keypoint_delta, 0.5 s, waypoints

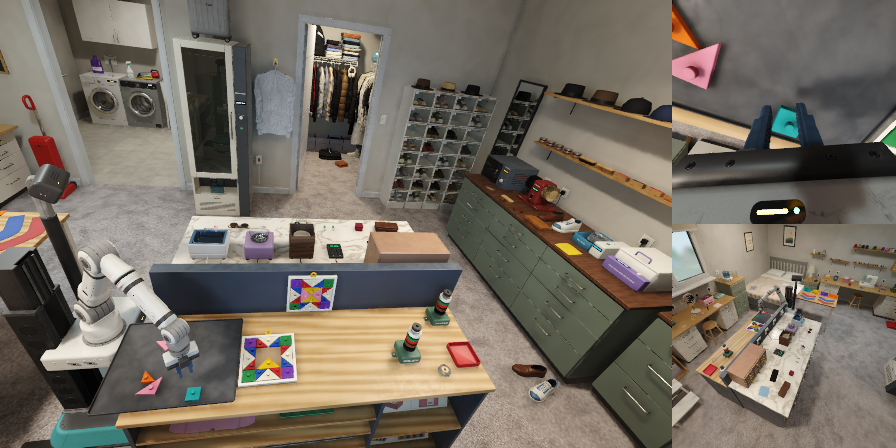R -435 1174 699, 4 100 -5, 80 0 60, 27. Base. Camera 1255, 7 53 85, 99 -13 0

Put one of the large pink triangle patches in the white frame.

R395515460488501515496502502 B500500500
